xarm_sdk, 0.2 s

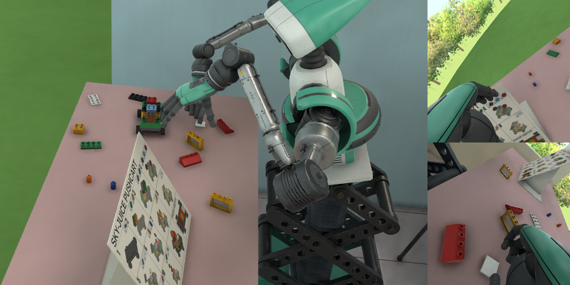R 399 -204 28, -1 0 -100, 3 100 0, 27, tips 16 18 107, 16 76 107, 6 43 74, -10 40 66, -22 39 60. L 416 269 322, 0 0 -100, -100 0 0, 96, tips 15 12 123, 21 -106 124, 4 -106 125, -12 -107 122, -28 -104 102. Base. Camera 349 1708 1251, 0 -82 -57, -100 -6 8
right.set_servo_cartesian([398.8, -203.6, 28.4, -179.8, -0.3, 178.4])
right.set_gripper_position(240)
right.move_thumb(15.7, 17.7, 106.9)
right.move_index(16.2, 76.2, 107.3)
right.move_middle(6.1, 43.5, 74.0)
right.move_ring(-10.5, 40.1, 66.2)
right.move_little(-21.6, 39.3, 59.6)
left.set_servo_cartesian([415.7, 268.9, 321.5, 180.0, 0.0, -90.0])
left.set_gripper_position(850)
left.move_thumb(15.1, 12.0, 123.1)
left.move_index(21.1, -105.7, 124.2)
left.move_middle(4.0, -106.2, 125.3)
left.move_ring(-12.5, -106.9, 121.5)
left.move_little(-28.1, -104.4, 102.2)
base.move(0.0, 0.0, 0.0)

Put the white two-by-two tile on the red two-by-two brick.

right.set_servo_cartesian([398.3, -203.0, 21.0, -179.8, -0.3, 178.9])
right.move_thumb(15.6, 18.2, 107.6)
right.move_index(16.2, 75.7, 108.1)
right.move_middle(6.1, 43.5, 74.1)
right.move_ring(-10.6, 40.1, 66.3)
right.move_little(-21.4, 39.4, 59.6)
left.set_servo_cartesian([415.7, 269.0, 321.8, 180.0, 0.0, -90.0])
base.move(0.0, -0.1, 0.0)
